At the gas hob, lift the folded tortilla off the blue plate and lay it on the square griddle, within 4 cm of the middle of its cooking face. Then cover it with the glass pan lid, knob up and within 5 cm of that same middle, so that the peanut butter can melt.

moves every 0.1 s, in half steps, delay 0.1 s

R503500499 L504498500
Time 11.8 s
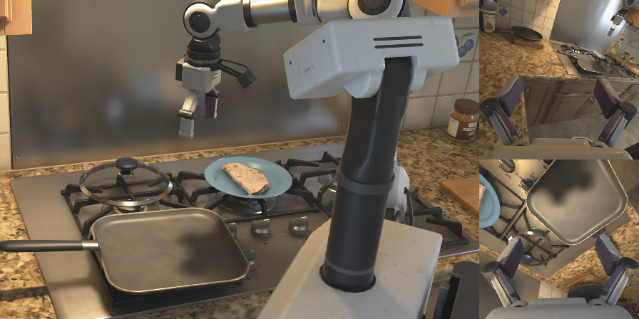C526 R495655599500600500463500407096e567584572 L405655408495507600595470507096e474631315

R504502506500494500500
R508506516503486499500
R513512527504478495500
R516516535505470493500
R517518537506464492500
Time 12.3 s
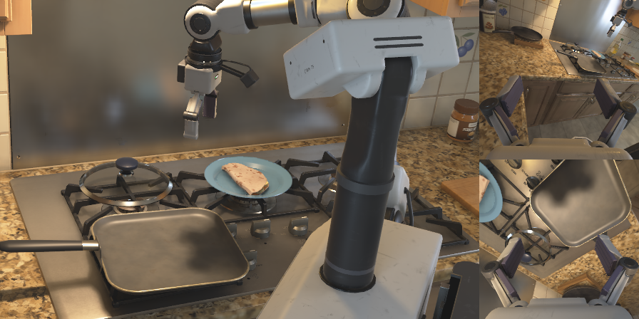C526 R496657603503600502477503403096e567586575 L405655408495507600595470507096e474631315

R518518540508462492500
R519518538508464490500
R519518536507464490500
R518516534507462490500
R518516534507462490500
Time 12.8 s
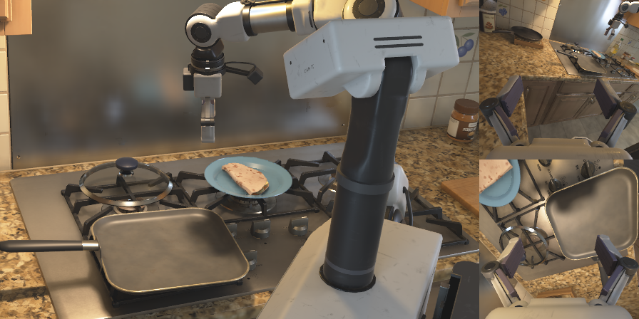C526 R500662613509599509510508401096e567591579 L405655408495507600595470507096e474631315

R516516533507462490500
R517516531505464487500
R517516531505464487500
R516516529505464487500
R514516528505462487500
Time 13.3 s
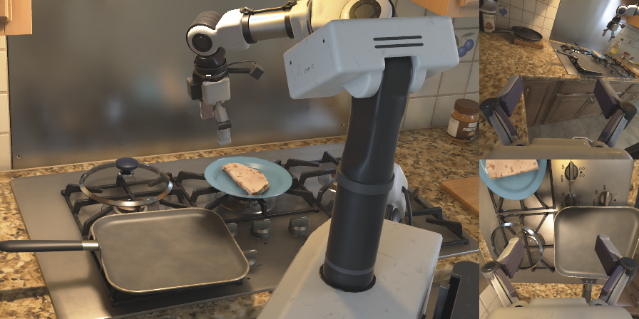C526 R504666621515597517542510410096e567594582 L405655408495507600595470507096e474631315

R514516528505462487495
R514516528504464486500
R514516528504464486491
R514516528504464486500
R514514528504462486494
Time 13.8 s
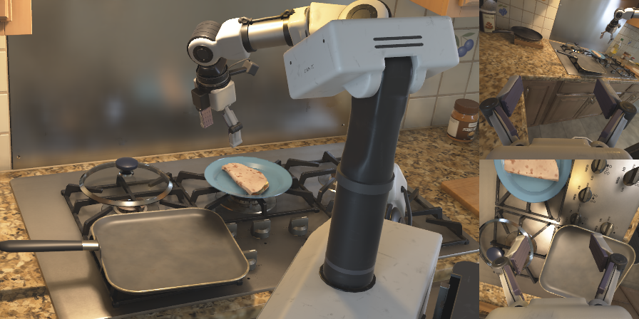C526 R506670628519595525567506426084e566597584 L405655408495507600595470507096e474631315

R513514527504464486500
R513516527504464486493
R513516527504464484500
R513516527503464484494
R510518528502464486500
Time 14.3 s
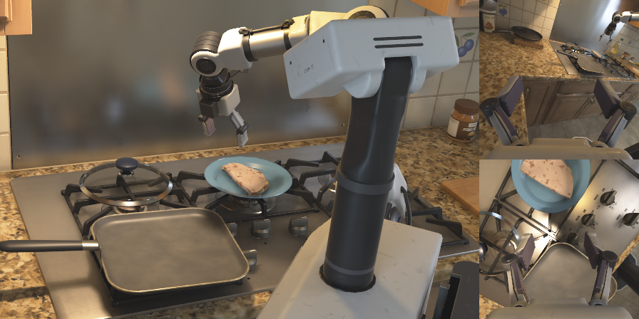C526 R509674635521592533587497451067e567601587 L405655408495507600595470507096e474631315

R510518528502464486493
R512518529502464486500
R513518527503464484494
R513520527500464485500
R512522529500464485496
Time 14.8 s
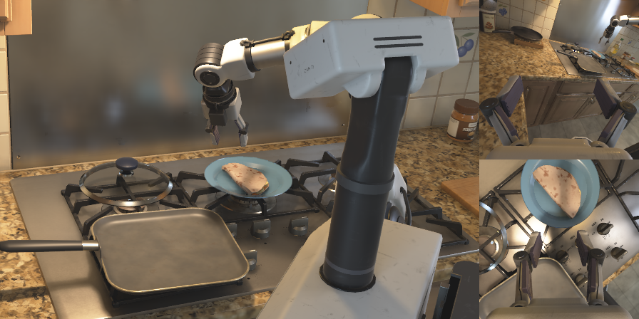C526 R511679642522589541597485480050e568605590 L405655408495507600595470507096e474631315

R511522531502464486500
R511524531503464484500
R513524531502464486500
R514528534500464485500
R518530536500464485500
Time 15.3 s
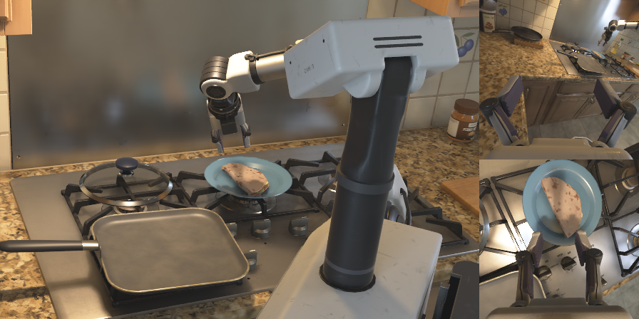C526 R514687651519586548595471514046e571613594 L405655408495507600595470506096e474631315

R518532536500464485500
R518532534501468487500
R517528531500472489500
R515524526501478492500
R513520521500482494500
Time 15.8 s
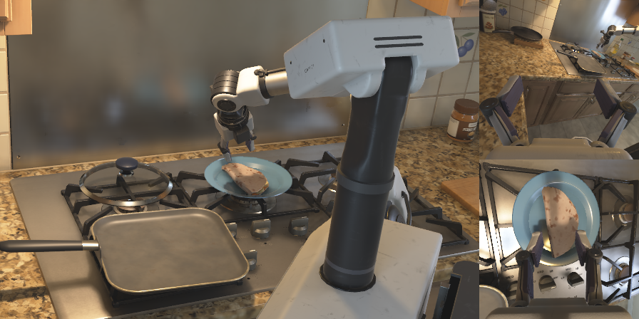C526 R518694660515584552584461538046e576622597 L405655408495507600595470506096e474631315

R510514513502488496500
R507506505501494498500
hold
hold
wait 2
R503496497
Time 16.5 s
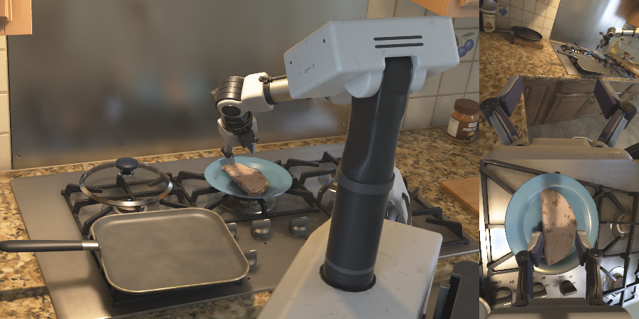C526 R519697662514583553581459543046e577625598 L405655408495507600595470507096e474631315

hold
R503496497
hold
hold
R504502500
R506520502
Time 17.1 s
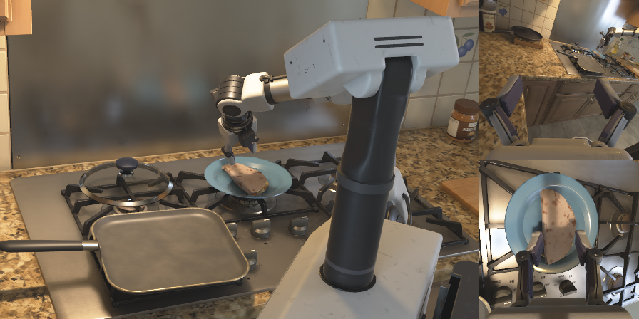C526 R519696661514583553581459543046e578625598 L405655408495507600595470507096e474631315

R508544508
R507556509
R505558509
R505546504
R504534502499500502485
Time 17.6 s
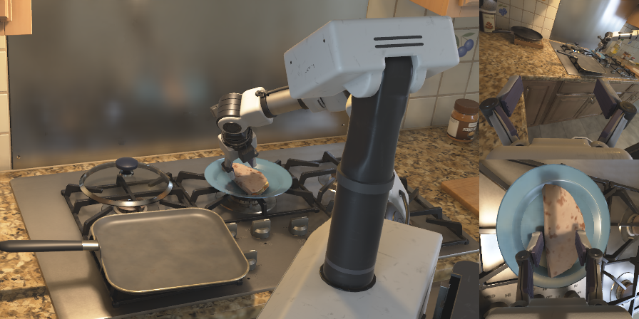C526 R520709664514583553581459543046e574628600 L405655408495507600595470507096e474631315

R503518499
R501508498500500500469
R502504496
R502506496500500500492
R501508498500500500492
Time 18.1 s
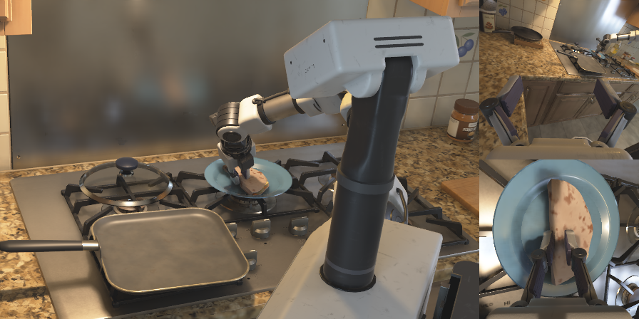C526 R520712664514584553581459543012e572628600 L405655408495507600595470507096e474631315

R499506497
R501504498
R501500498
R503488499
R503470499
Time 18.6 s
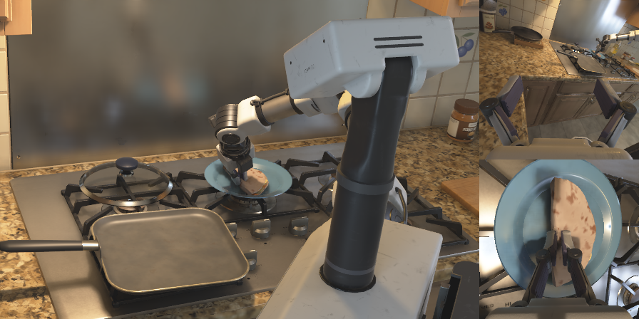C526 R519712663514583553581459543006e571628600 L405655408495507600595470507096e474631315

R502448494
R498430488
R495428481
R492434477502500501495
R492446477
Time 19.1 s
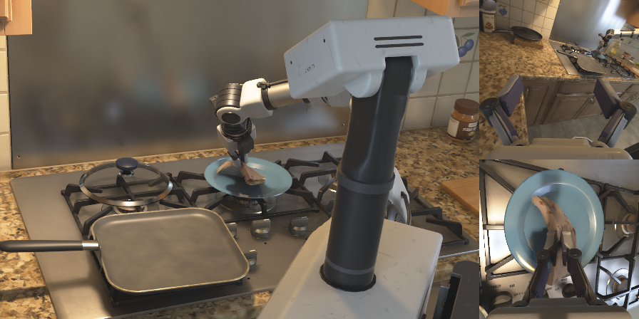C526 R518698661514583553581459543003e577625598 L405655408495507600595470506096e474631315

R492458477500500500500
R497476486
hold
hold
hold
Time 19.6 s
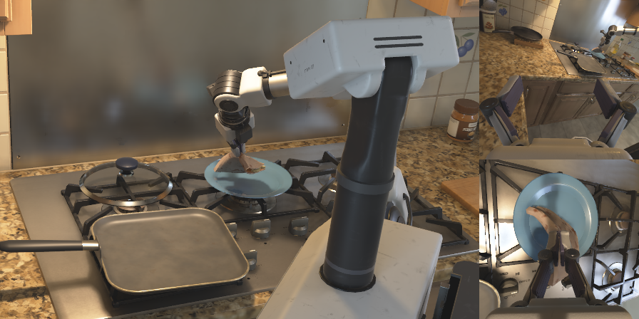C526 R517692658514584553581459543001e578622597 L405655408495507600595470506096e474631315

hold
hold
hold
hold
hold
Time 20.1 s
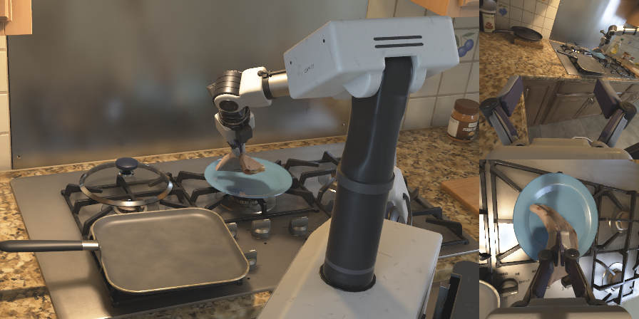C526 R517692658514584553581459543001e578622597 L405655408495507600595470507096e474631315

hold
hold
hold
hold
hold
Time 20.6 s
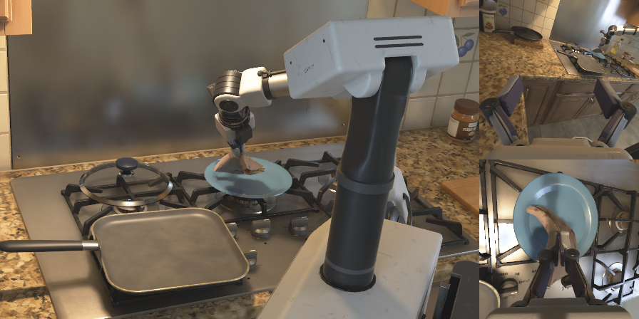C526 R517692658514584553581459543001e578622597 L405655408495507600595470507096e474631315

hold
hold
hold
R490494476500498500500
R477490451500494500500
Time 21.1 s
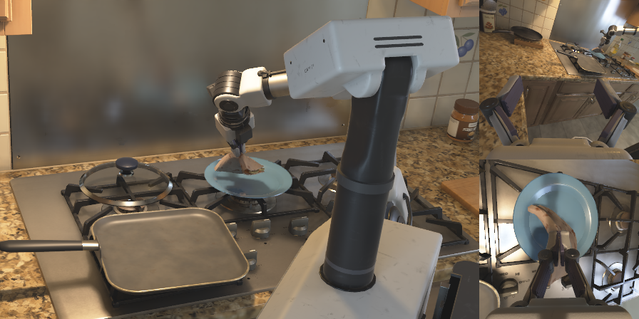C526 R517692658514584553581459543001e578622597 L405655408495507600595470507096e474631315

R465488422501490498500
R460490405499488497500
R457492395499484497500
R456494393500480500500
R457496391500476500500
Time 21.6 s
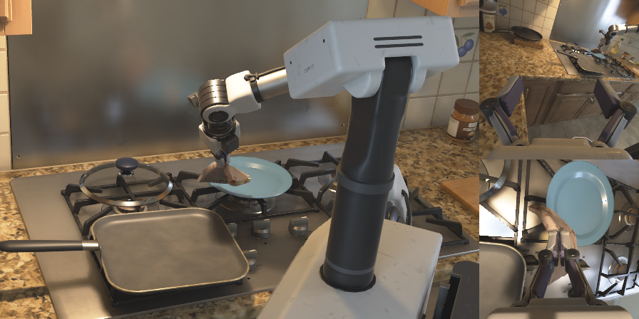C526 R507691637510583555575458551001e573613594 L405655408495507600595470507096e474631315

R459498392502474501500
R457500391501474503500
R454500392502472505500
R454500392502470505500
R454506392502470505500
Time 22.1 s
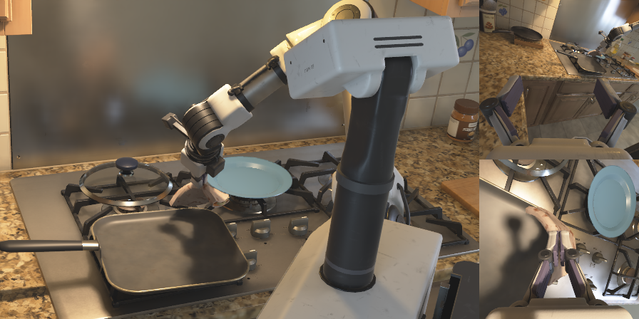C526 R496690610496581558563457565001e560597584 L405655408495507600595470507096e474631315

R456522399499474502500
R461542408496478500500
R467562423494484500500
R475570442492488499500
R483570458492494499500
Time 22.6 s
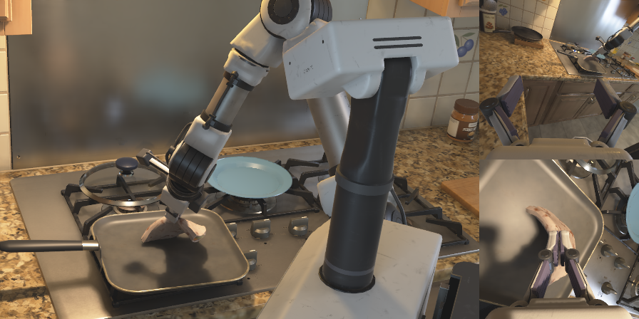C526 R485700588485581556550457575001e532585565 L405656408495507600595470507096e474631315

R488562471
R493548482496500498500
R495534487
R499520493
hold
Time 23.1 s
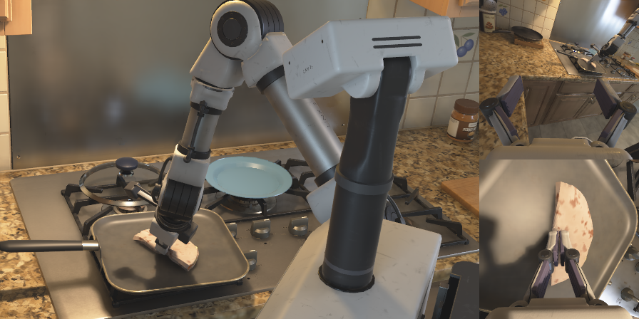C526 R482712581486583554549459577001e513591557 L405655408495507600595470507096e474631315

hold
hold
R504498502499500502517
R502494501499500502524
R502490501
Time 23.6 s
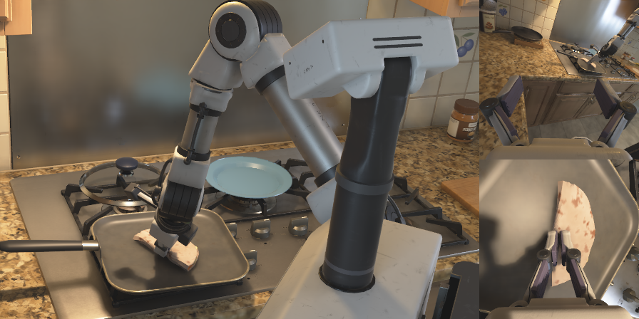C526 R482712581485583553549459577018e513592557 L405655408495507600595470506096e474631315

R502484501
R500468500500498500500
R497448501499498502500
R487428514501500507500
R479418535502506512500
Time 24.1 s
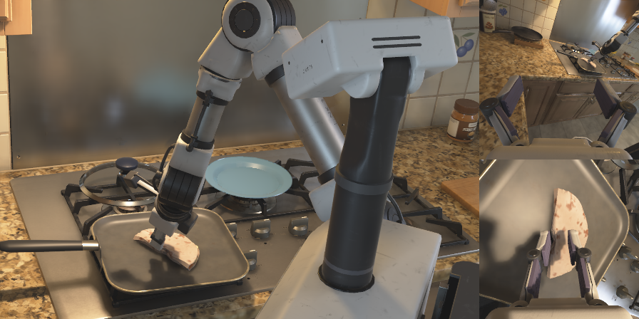C526 R481702582483583553549460578025e521585555 L405655408495507600595470506096e474631315

R470436566499516513500
R467462593495524513518
R467484610492528514500
R468492612490528513533
R468494612492528514500
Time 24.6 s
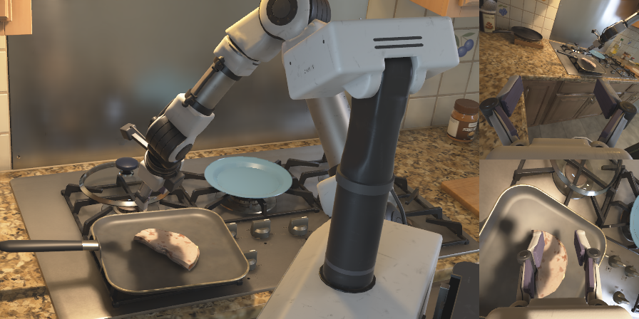C526 R473693601484584552565469570046e532586565 L405655408495507600595470507096e474631315

R467492610491526516527
R467492610493524517500
R467494610492522518508
R466498607494522519500
R467500603494520519500
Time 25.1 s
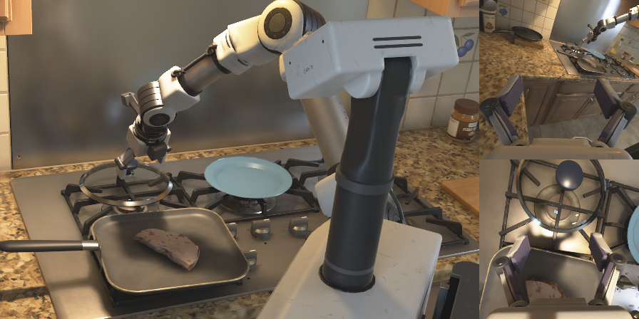C526 R464692631482586548583486555083e532599578 L405655408495507600595470507096e474631315

R470504592496516520500
R476506579497512518500
R482508564498510514500
R488508549500508511500
R493506527501504507500
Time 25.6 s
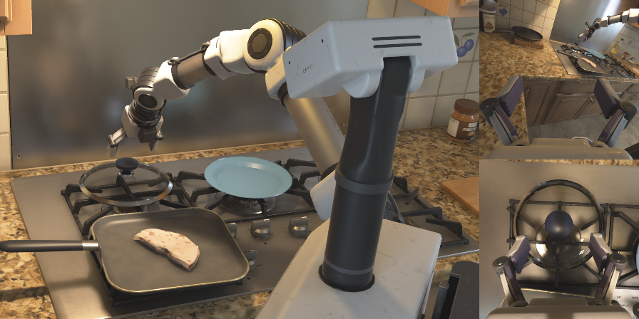C526 R458693650476585546589500546083e527609583 L405655408495507600595470507096e474632315

R498502510
hold
hold
hold
hold
hold
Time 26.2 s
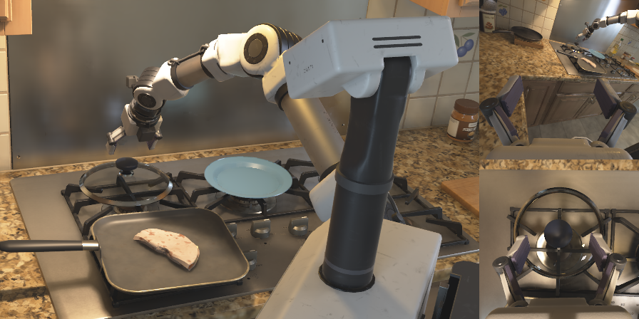C526 R457694651476585547589501545083e526610584 L405655408495507600595470506096e474631315

R503500499
hold
R503500499
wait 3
R500520504
R496540509
R493552512
R493548510500498500500
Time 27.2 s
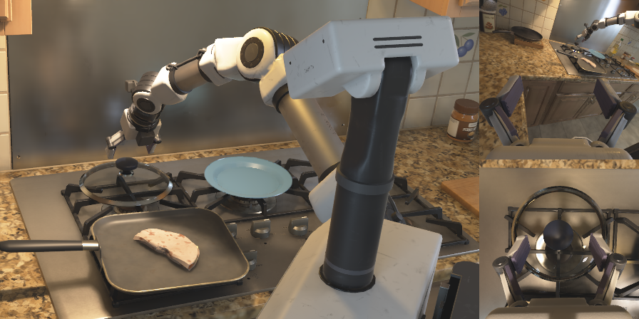C526 R456698652476585547589501545083e524613584 L405655408495507600595470507096e474631315

R496540509
R500530506
R501514503
R503504499
hold
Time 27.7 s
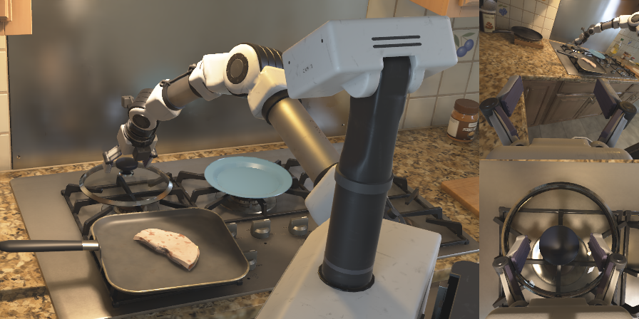C526 R455707654475585547589500546083e520620585 L405655408495507600595470507096e474632315

R504500500500500500460
R504498500500500500460
R503498499500500500460
R503498499500500500460
R503500499500500500490
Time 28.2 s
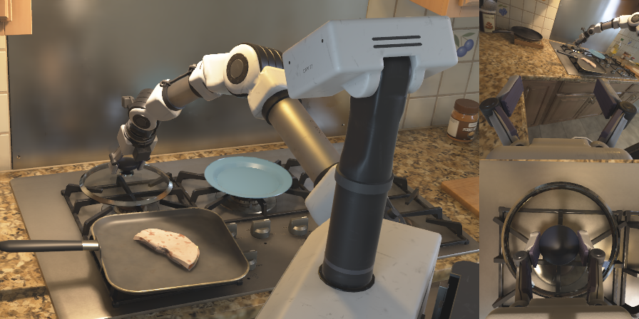C526 R455707654475585547589500546050e520620585 L405655408495507600595470506096e474631315

R503500499500500500490
R503498499500500500490
R503488499
R503474497
R504456495
R507448490
R508450486
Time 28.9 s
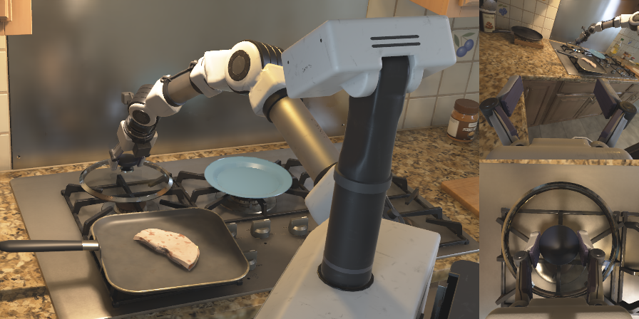C526 R455702654475585547589500546050e522616584 L405655408495507600595470507096e474632315

R508458486
R507474490
hold
hold
hold
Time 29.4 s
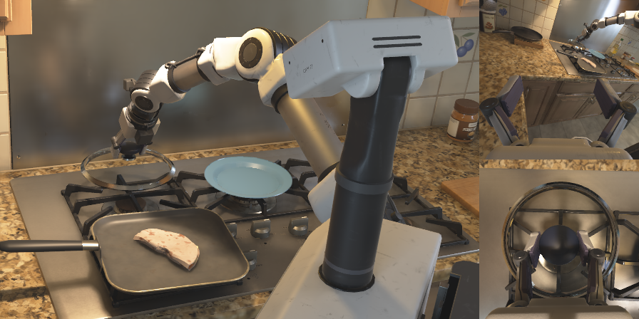C526 R456696652475585547589500546050e524612584 L405655408495507600595470506096e474632315

hold
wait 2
R504494495
hold
R503494497
hold
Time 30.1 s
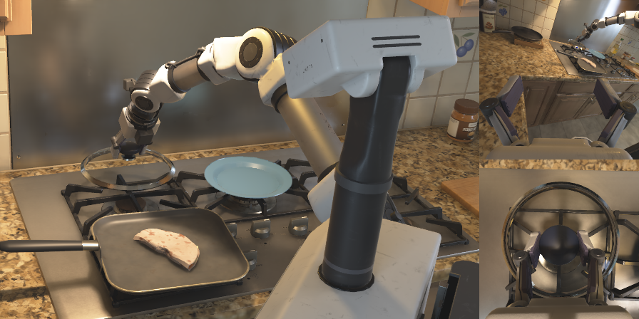C526 R456696652475585547589500546050e525612584 L405655408495507600595470507096e474632315

hold
R512490477
R521486455500496500500
R534484430500494500500
R543486414498492499500
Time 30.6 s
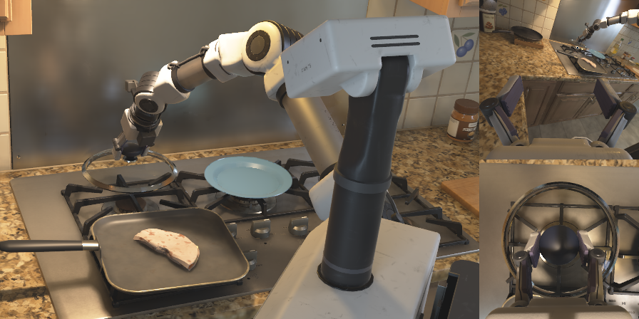C526 R458694647475585547588500548050e528609583 L405655408495507600595470506096e474632315

R546490400498490499500
R549494395498490499500
R550498391500490500500
R551498394
R552500392498496499500
